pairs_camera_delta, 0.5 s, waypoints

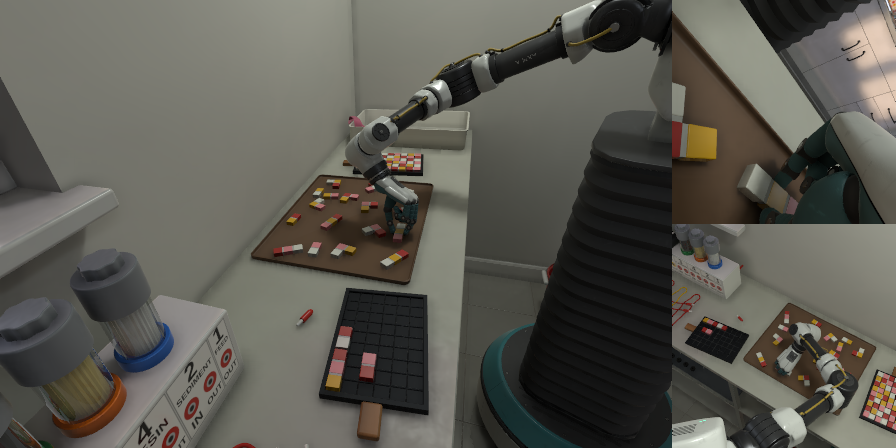R 164 14 907, -2 97 25, 94 10 -32, 9, tips 15 28 124, 16 60 125, 6 43 73, -10 40 65, -21 39 58. Base. Camera 526, -7 -84 -53

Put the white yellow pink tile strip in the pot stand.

position x=-3 y=-17 z=-19 rotation rx=+0.0 ry=+0.9 rz=+0.5 grip=-9 thumb thumb_x=+1 thumb_y=+12 thumb_z=-3 index index_x=+1 index_y=-11 index_z=-3 middle middle_x=+0 middle_y=+0 middle_z=-6 ring ring_x=+0 ring_y=+0 ring_z=-6 little little_x=+0 little_y=+0 little_z=-5 | base forward=+0 left=+0 turn_left=+0.0
